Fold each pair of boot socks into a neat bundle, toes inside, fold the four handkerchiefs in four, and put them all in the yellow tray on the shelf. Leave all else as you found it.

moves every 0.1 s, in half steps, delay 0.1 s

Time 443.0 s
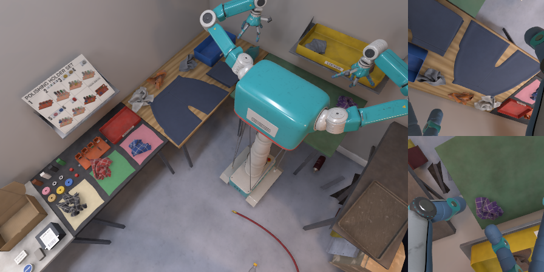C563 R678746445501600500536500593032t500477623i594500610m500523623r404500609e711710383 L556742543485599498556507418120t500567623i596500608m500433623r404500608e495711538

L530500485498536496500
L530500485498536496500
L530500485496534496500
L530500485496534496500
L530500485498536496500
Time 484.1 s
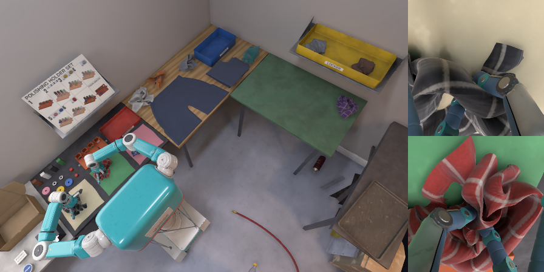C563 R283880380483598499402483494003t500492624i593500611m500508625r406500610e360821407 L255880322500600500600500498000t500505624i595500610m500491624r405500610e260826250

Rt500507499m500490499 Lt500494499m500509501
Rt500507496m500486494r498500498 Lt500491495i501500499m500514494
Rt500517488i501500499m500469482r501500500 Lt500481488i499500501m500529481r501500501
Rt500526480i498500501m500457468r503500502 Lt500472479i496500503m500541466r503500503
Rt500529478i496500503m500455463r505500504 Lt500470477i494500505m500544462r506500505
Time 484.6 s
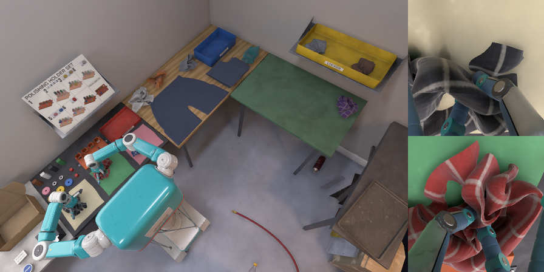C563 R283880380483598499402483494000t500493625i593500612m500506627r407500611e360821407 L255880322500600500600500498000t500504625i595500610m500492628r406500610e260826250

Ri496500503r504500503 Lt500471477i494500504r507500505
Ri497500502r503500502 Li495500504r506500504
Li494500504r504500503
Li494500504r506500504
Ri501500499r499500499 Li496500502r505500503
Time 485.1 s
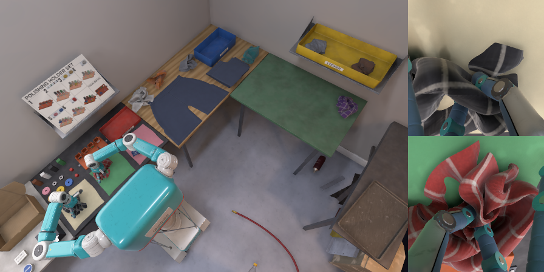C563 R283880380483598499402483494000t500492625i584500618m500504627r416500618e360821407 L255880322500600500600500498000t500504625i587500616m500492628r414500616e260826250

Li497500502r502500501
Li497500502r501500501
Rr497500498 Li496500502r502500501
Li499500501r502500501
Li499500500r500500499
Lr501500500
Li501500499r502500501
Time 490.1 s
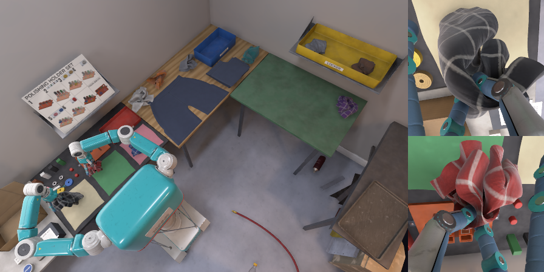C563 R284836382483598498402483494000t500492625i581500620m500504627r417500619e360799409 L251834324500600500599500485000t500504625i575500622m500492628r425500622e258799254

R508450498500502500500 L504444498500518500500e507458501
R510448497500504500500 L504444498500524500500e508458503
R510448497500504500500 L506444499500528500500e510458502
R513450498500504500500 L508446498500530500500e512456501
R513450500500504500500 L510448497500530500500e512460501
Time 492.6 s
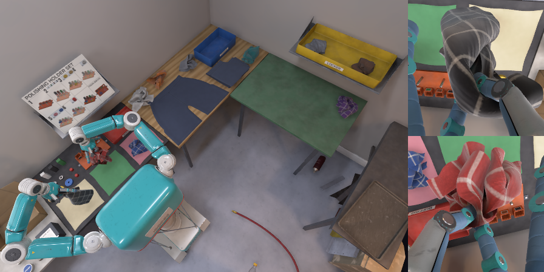C563 R310804389490599502403490521000t500493625i581500620m500504627r417500619e376774418 L285794321500599511508511401000t500503624i575500622m500492628r425500622e266770252

R531496513499508498500e530484516 L554494495504524500500
R525496510501506497500 L545494495503518501500
R517498507501504497500 L530496496503512501500
R511496504 L519496497502508499500
R507498501500502500500 L510498497
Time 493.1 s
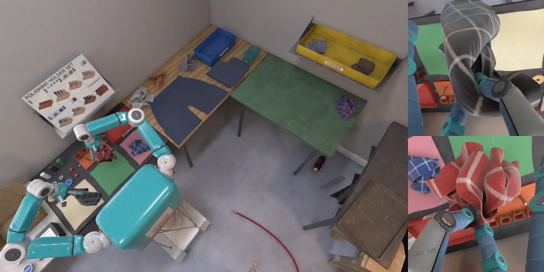C563 R317803392492600502404492527000t500493625i581500620m500504627r417500619e382771422 L297793320501599514491514401000t500503624i575500622m500492628r425500622e267768252

L504498500500502500500
hold
hold
hold
hold
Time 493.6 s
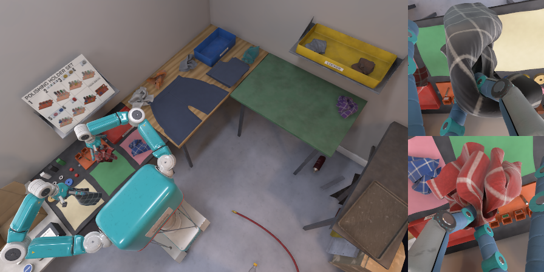C563 R317804392492600502404492528000t500493625i581500620m500504627r417500619e383772422 L297793320502599514489514402000t500503624i575500622m500492628r425500622e267768253

R502496499
hold
hold
hold
hold
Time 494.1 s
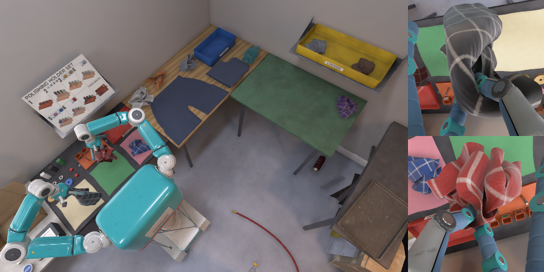C563 R317803392492600502404492528000t500493625i582500620m500504627r417500619e383771422 L297793320502599514490514401000t500503624i575500622m500492628r425500622e267768253

hold
hold
hold
hold
hold
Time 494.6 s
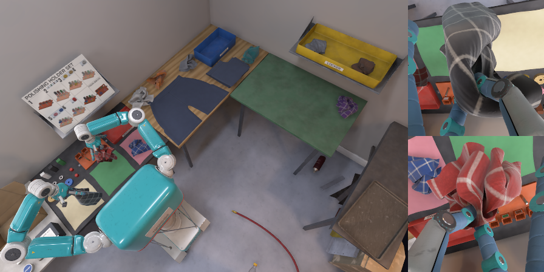C563 R317803392492600502404492528000t500493625i582500620m500504627r417500619e383771422 L297793320502599514490514401000t500503624i575500622m500492628r425500622e267768253

R502502499
R502508499500502500500
R504520498500504500500
R504530498499504498500
R504542500499506498500
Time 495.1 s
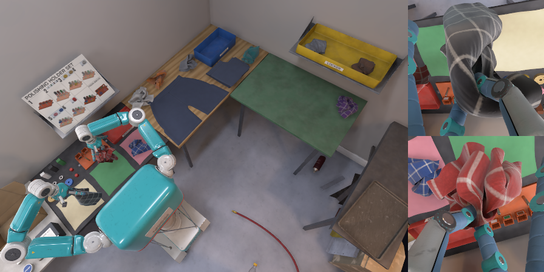C563 R317807392492600502405492530000t500493625i582500620m500504627r417500619e383773423 L297793320502599514490514402000t500503624i575500622m500492628r425500622e267768253

R507550501499508498500
R510552502499510498500
R511554504499510498500
R510554506499510498500
R511552508498510496500
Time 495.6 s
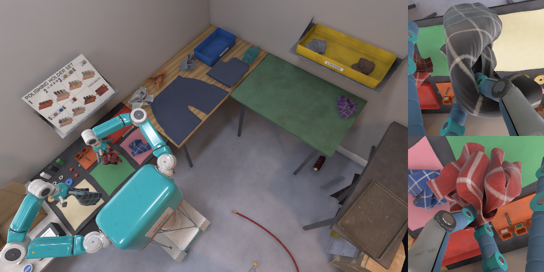C563 R319821393494600502407494537000t500493625i582500619m500504627r417500619e384779427 L297793320502599514490514402000t500503624i575500622m500492628r425500622e267768253

R513552509498508496500
R513552509499508498500
R513550509499510498500e511520512
R514550511499510498500
R518550513499510498500
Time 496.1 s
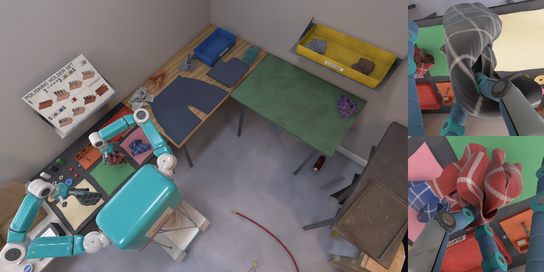C563 R322836396497600501411497545000t500493625i582500619m500504627r417500619e386786431 L297794320502599514490514401000t500503624i575500622m500492628r425500622e267768253

R522550516499510498500m500456462
R522548518499510498500
R522546521499510498500
R522546522499510498500
R525546523499510498500
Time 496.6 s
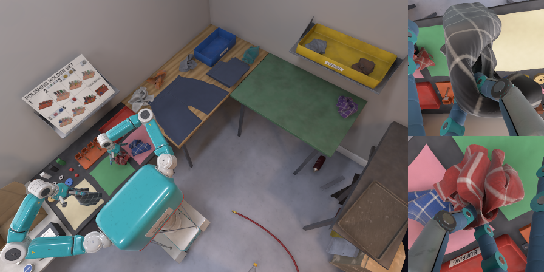C563 R327850401499600501416499554000t500493625i582500619m500504627r417500619e391793435 L297793320502599514490514402000t500503624i575500622m500492628r425500622e267768253

R526542525497510499500
R527538527500508500500
R528536529500506500500
R529536530500506500500
R530536532500506500500e533508512
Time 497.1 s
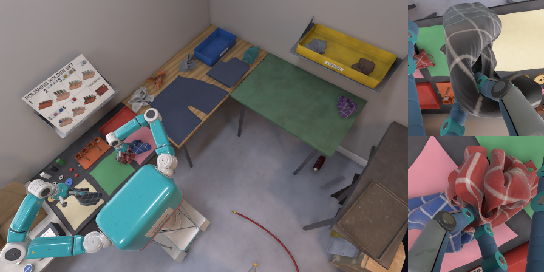C563 R334862408500600500420500560000t500493625i583500619m500504627r417500619e398799439 L297793320502599514490514402000t500503624i575500622m500492628r425500622e267768253

R530536532500506500500e531508509
R527536527500504500500e530518510
R522538522e527522509
R518538518e518520504 Le500500500
R512526514
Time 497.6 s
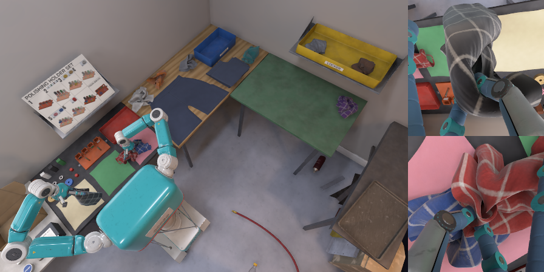C563 R341873416500600500422500563000t500493625i583500619m500504627r417500619e407804442 L297794320502599514490514401000t500503624i575500622m500492628r425500622e267769253

R511520508
R508512503
R503504501
hold
hold
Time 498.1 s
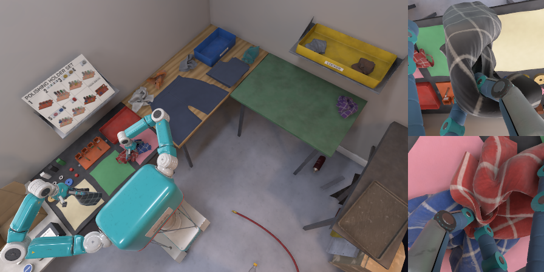C563 R342877418500600500422500563000t500493625i583500619m500504627r417500619e409806442 L297794320502599514490514401000t500503624i575500622m500492628r425500622e267768253

hold
hold
Rt500525482i503500498m500461470r497500498
Rt500504493i504500497m500483487r496500497
Rt500478499i508500494m500509497r492500494
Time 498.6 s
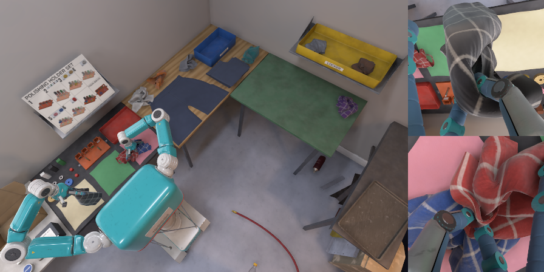C563 R342877418500600500422500563000t500493625i583500619m500504627r417500619e409806442 L297793320502599514490514401000t500503624i575500622m500492628r425500622e267768253

Rt500469499i513500490m500537498r487500490
Rt500470499m500541497
Rt500482499m500532498
Rt500493500i503500497m500515498r497500497
Ri501500499m500505500r499500499
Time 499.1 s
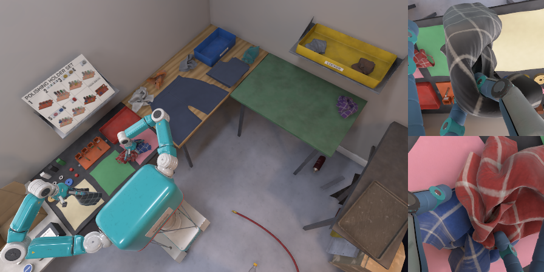C563 R342877418500600500422500563067t500458623i596500609m500539623r404500609e409806442 L297793320502599514490514402000t500503624i575500622m500492628r425500622e267768253

hold
Rt500501500i501500499
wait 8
R500494500
R500490500
R502484499
R502478499
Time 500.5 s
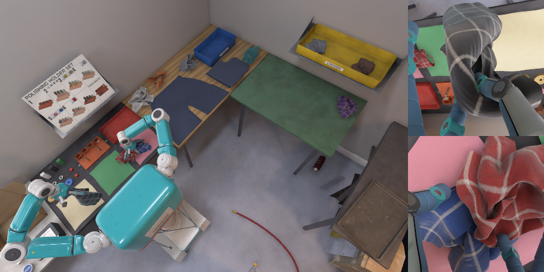C563 R342876418500600500422500563070t500458623i596500608m500541623r404500609e409806442 L297793320502599514490514401000t500503624i575500622m500492628r425500622e267768253

R502474499
R502470499
R502470499
R500470500
R500472500
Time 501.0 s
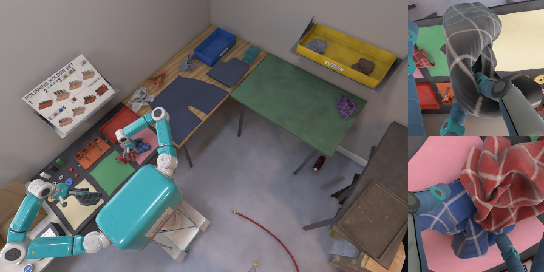C563 R343869418500600500422500563070t500458623i596500608m500541623r404500609e410802442 L297793320502599514490514401000t500503624i575500622m500492628r425500622e267768253

R500474500
R502482499
hold
hold
hold
R502498499500498500500t500498500m500502500
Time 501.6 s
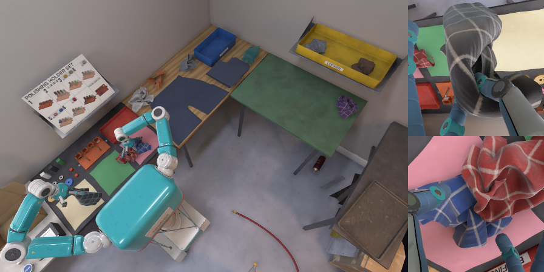C563 R342865418500600500422500563070t500458623i596500608m500541623r404500609e410800442 L297793320502599514490514401000t500503624i575500622m500492628r425500622e267768253

R502498499500494500500
R502498499500486500500m500502500
R502498499500480500500
R502498499500472500500
R503500501500466500500
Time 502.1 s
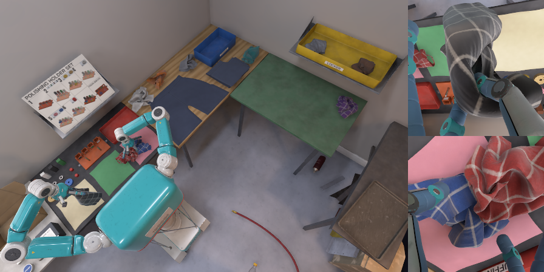C563 R343865418500600500415500553073t500457623i596500608m500543623r404500609e410800442 L297793320502599514490514401000t500503624i575500622m500492628r425500622e267768253

R503500501500464500500
R503502501500462500500
R504502498500462500500
R504504498500462500500e501496502
R503512501500466500500
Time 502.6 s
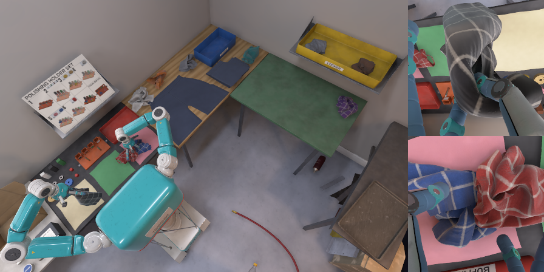C563 R343866418500600500402500521073t500457623i596500608m500543623r404500609e411801442 L297793320502599514490514401000t500503624i575500622m500492628r425500622e267768253

R503522501500470500500
R502532499500478500500
R502538499500486500500
R502540499500492500500
R502538499
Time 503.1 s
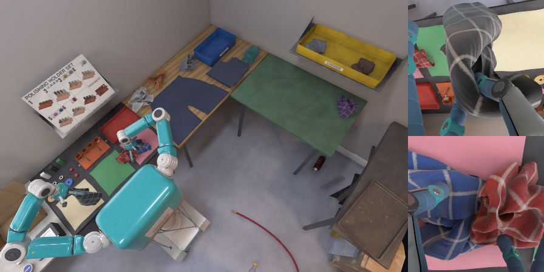C563 R343875418500600500400500499073t500457623i596500608m500543623r404500609e410804442 L297793320502599514490514401000t500503624i575500622m500492628r425500622e267768253

R502532499
R502524499
R502516499
R500508500
R499502498
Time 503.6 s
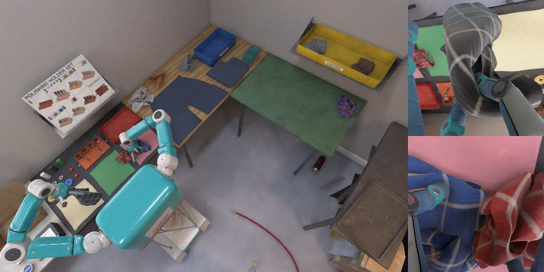C563 R343882419500600500400500499073t500457623i596500608m500543623r404500609e409809442 L297793320502599514490514401000t500503624i575500622m500492628r425500622e267768253

hold
R502498499
hold
Rt500504500m500496500
Rt500505500m500495500
Rt500505500m500495500
Rt500505500m500495500
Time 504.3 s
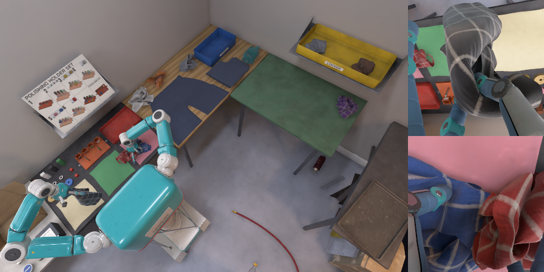C563 R343883419500600500400500499067t500460623i596500608m500540623r404500609e409809442 L297793320502599514490514401000t500503624i575500622m500492628r425500622e267768253

Rt500505500m500495500
Rt500505500m500495500
Rt500506500m500495500
Rt500506500m500495500
Rt500506500m500495500
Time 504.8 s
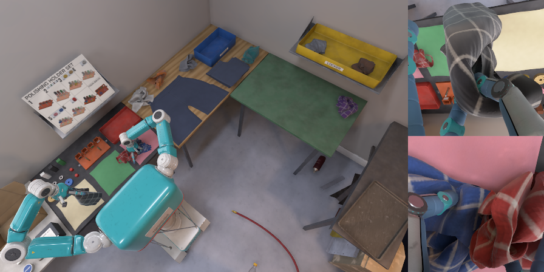C563 R343883419500600500400500499055t500467623i596500608m500535623r404500609e409809442 L297793320502599514490514401000t500503624i575500622m500492628r425500622e267768253

Rt500506500m500495500
Rt500506500m500494500
Rt500506500m500494500
Rt500506500m500494500
Rt500506500m500494500
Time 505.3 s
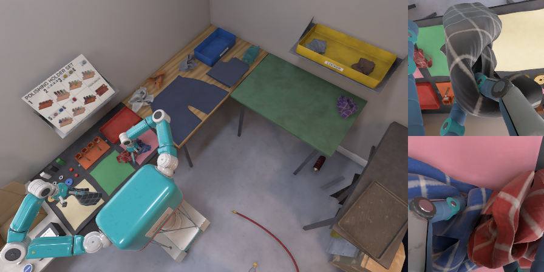C563 R343883419500600500400500499037t500477624i596500608m500528624r404500609e409809442 L297793320502599514490514401000t500503624i575500622m500492628r425500622e267768253

Rt500506500m500494500
Rt500506499m500493499
Rt500506499m500493499
Rt500506499m500493499
Rt500505500m500494500
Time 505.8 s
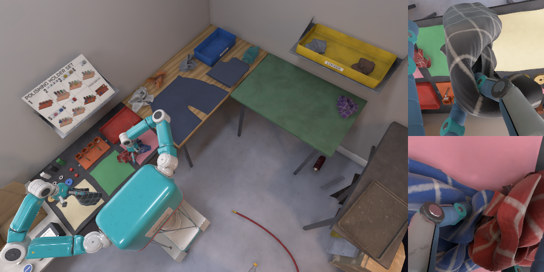C563 R343883419500600500400500499021t500486623i596500608m500521623r404500609e409809442 L297793320502599514490514402000t500503624i575500622m500492628r425500622e267768253

Rt500505500m500494500
Rt500505500m500494499
Rt500506500m500492499
Rt500507499m500492499
Rt500507499m500492499
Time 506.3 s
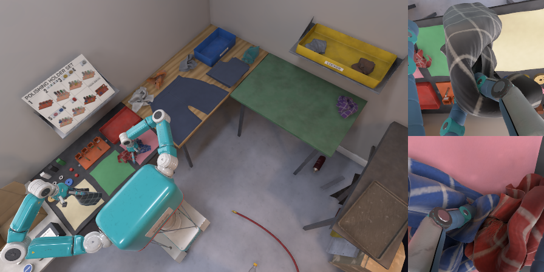C563 R343882419500600500400500499013t500491625i596500608m500517625r404500609e409809442 L297793320502599514490514402000t500503624i575500622m500492628r425500622e267768253

Rt500506497m500492496
Rt500514492i497500503m500480489r503500502
Rt500522485i495500504m500468479r505500504
Rt500526480i495500504m500463471r505500504
Ri495500504m500464471r505500504
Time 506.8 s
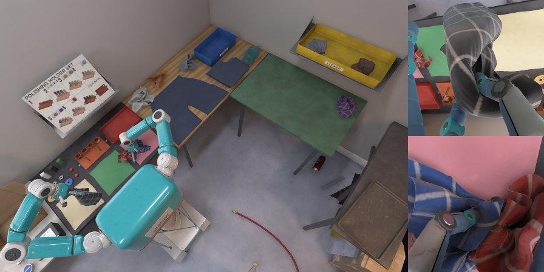C563 R343882419500600500400500499002t500497622i593500611m500513624r407500611e409809442 L297793320502599514490514402000t500503624i575500622m500492628r425500622e267768253

Rt500506496i503500498m500487493r497500498
Rt500515489i499500500m500475483r500500501
Rt500523481i496500503m500465471r504500503
Rt500523482i495500504
Ri494500504r505500504
Ri494500504r506500504
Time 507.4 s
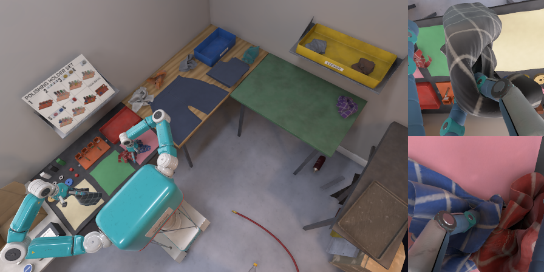C563 R343882419500600500400500499002t500497622i589500615m500512623r412500615e409809442 L297793320502599514490514402000t500503624i575500622m500492628r425500622e267768253

Ri494500503
Ri494500503r503500502
Ri494500503r503500502
Ri494500503
Rr501500501
hold
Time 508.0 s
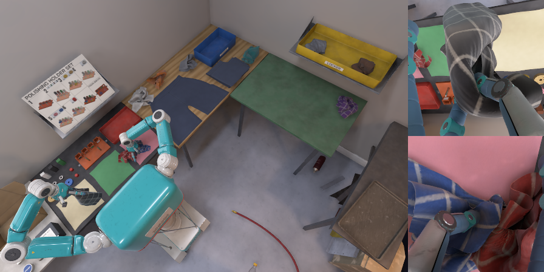C563 R343882419500600500400500499002t500497622i577500621m500512623r418500619e409809442 L297793320502599514490514402000t500503624i575500622m500492628r425500622e267768253

Rr499500499
Rr498500499
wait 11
R502494499
R502488499
R499476498
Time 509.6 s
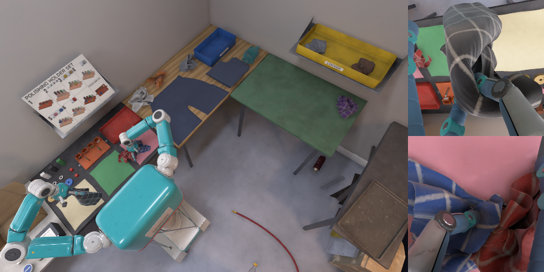C563 R343882419500600500400500499002t500497622i576500622m500512623r416500618e409809442 L297793320502599514490514401000t500503624i575500622m500492628r425500622e267768253

R496466497
R496454496
R496446496
R496442496
R493446495
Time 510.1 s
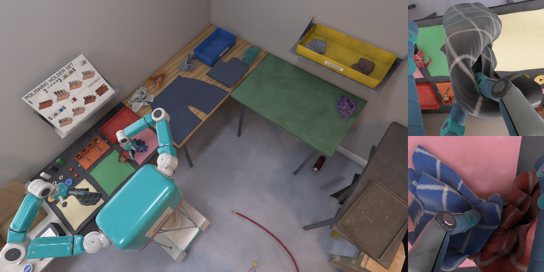C563 R342871418500600500400500499002t500497622i576500622m500512623r416500618e409805442 L297793320502599514490514401000t500503624i575500622m500492628r425500622e267768253

R493452495e495474498
R493462495e494478496
R496472496e496482497
R498484496e497494499
R499490498
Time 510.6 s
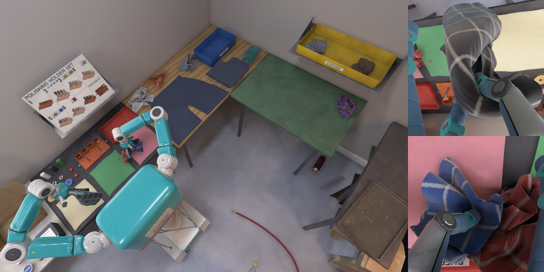C563 R341862417500600500400500499002t500497622i576500622m500512623r416500618e408799441 L297794320502599514490514401000t500503624i575500622m500492628r425500622e267768253

hold
hold
hold
hold
hold
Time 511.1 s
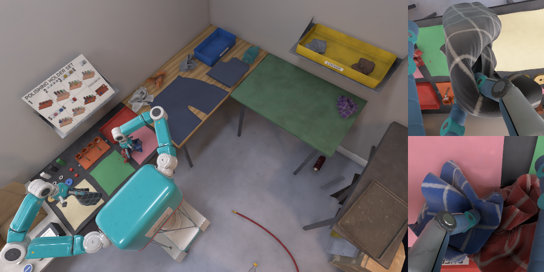C563 R340861417500600500400500499002t500497622i576500622m500512623r416500618e408798441 L297794320502599514490514401000t500503624i575500622m500492628r425500622e267767253

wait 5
R500492500
R499484498
R496474496
R493464495
R490452494
